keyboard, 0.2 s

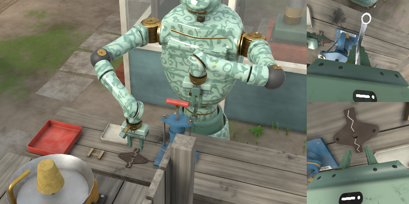R -99 1277 1372, 1 100 1, -95 0 32, 41. L 161 1056 1382, 1 100 1, 97 -1 -25, 13. Base. Camera 1316, -1 60 80, 100 2 0

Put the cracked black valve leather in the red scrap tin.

R> f15 w4 L> a7 f2 w7 e2 x13
